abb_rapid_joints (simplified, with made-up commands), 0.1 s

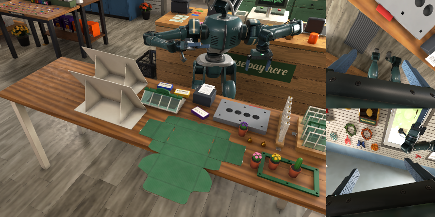R joints 68 77 -59 115 12 24 57, 478 -190 377, 46 85 25, -74 53 -41, 110. L joints 118 35 -103 93 -67 92 56, 470 152 226, 0 0 -100, 0 -100 0, 110. Torso joints 359. Base. Camera 1817 -375 960, -79 -3 -62, -3 100 0
T_ROB_R: MoveAbsJ [67.8,77.1,-59.3,115.4,12.5,24.3,57.3], v10, fine, tool0;
T_ROB_R: g_MoveTo 110.0;
T_ROB_L: MoveAbsJ [117.9,34.9,-103.2,93.0,-67.1,92.0,56.1], v10, fine, tool0;
T_ROB_L: g_MoveTo 110.0;
Set_torso [359.2];
Set_base [0.0,0.0,0.0];

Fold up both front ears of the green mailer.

T_ROB_R: MoveAbsJ [78.6,72.0,-68.9,111.6,-2.0,37.8,54.6], v500, fine, tool0;
T_ROB_L: MoveAbsJ [118.0,34.9,-103.1,92.9,-67.0,92.2,56.0], v10, fine, tool0;
Set_torso [357.7];
